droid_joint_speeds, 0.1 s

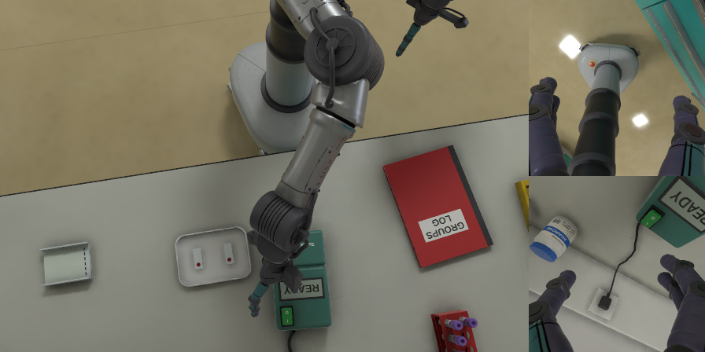R joints 102 19 -69 70 -88 40 8, 340 -578 184, 31 -50 -81, 32 86 -41, 63, tips 0 -38 96, 8 37 97, -8 37 97. L joints 104 1 66 99 101 65 2, 273 -37 134, 0 0 -100, 0 -100 0, 83, tips 0 50 96, 8 -49 97, -8 -49 97. Torso joints 387. Camera 318 -569 938, -13 18 -98, 81 59 0

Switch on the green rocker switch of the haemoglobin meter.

[0.24, -0.17, -0.08, 0.41, -0.09, 0.20, 0.09, 0.23, 0.000, 0.000, 0.000, 0.000, 0.000, 0.000, 0.000, 0.000, 0.000, 0.00, 0.00, 0.00, 0.00, 0.00, 0.00, 0.00, 0.00, 0.000, 0.000, 0.000, 0.000, 0.000, 0.000, 0.000, 0.000, 0.000, 0.000]
